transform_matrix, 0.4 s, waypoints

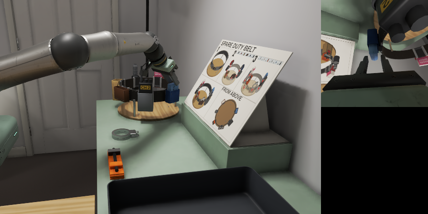R 761 198 175, 55 34 -77, -50 87 2, 36. Camera 448 -888 434, 22 92 -32, 97 -23 2
matrix: -0.672 -0.497 0.549 0.761 -0.367 0.867 0.336 0.198 -0.643 0.024 -0.765 0.175; gripper: 0.036

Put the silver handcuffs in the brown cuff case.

matrix: -0.789 -0.449 0.420 0.724 -0.339 0.887 0.313 0.165 -0.513 0.104 -0.852 0.217
